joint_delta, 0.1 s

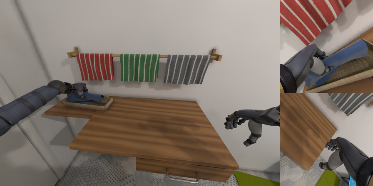R joints 93 85 -71 124 85 -76 30, 450 -340 901, 0 0 -100, 98 18 0, 60, tips 15 9 124, 21 84 125, 4 84 126, -12 85 121, -28 87 109. L joints 84 58 -76 69 71 -38 15, 741 437 874, 40 -1 -92, -92 3 -40, 11, tips 15 -22 125, 22 -49 125, 4 -48 126, -12 -51 121, -27 -60 109. Torso joints 487. Base. Head 5 28. Camera 141 8 1227, 88 8 -47, 9 -100 0

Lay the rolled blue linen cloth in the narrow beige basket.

R500501500500500500500499t500500500i500500500m500500500r500500500l500499500 L511484497474529452471489t501487498i499506497m500504497l500500500
